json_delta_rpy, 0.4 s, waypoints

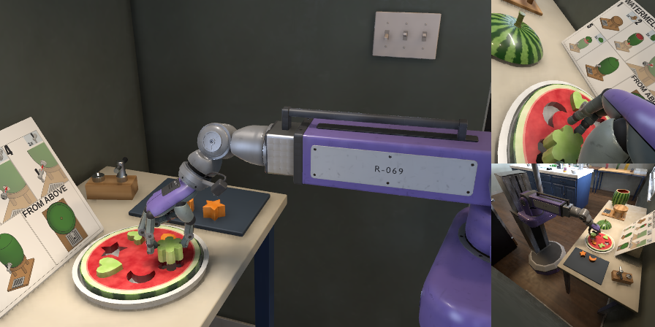R 627 195 73, 1 0 -100, 74 68 1, 47, tips 15 17 122, 23 83 123, 6 75 123, -8 28 67, -16 31 59. Base. Camera 40 841 638, 48 -77 -42, -85 -52 -2

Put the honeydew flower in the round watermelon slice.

{"arm": {"position": {"x": 0.3, "y": -0.2, "z": -10.6}, "rotation": {"roll": 1.0, "pitch": 1.1, "yaw": 0.0}, "grip": 0.35, "thumb": {"thumb_x": -0.3, "thumb_y": 5.2, "thumb_z": -0.8}, "middle": {"middle_x": -0.2, "middle_y": -5.0, "middle_z": -1.6}, "ring": {"ring_x": -0.2, "ring_y": 0.1, "ring_z": -1.2}, "little": {"little_x": 0.7, "little_y": 0.1, "little_z": 0.4}}, "base": {"forward": 0.5, "left": 0.2, "turn_left": 0.0}}
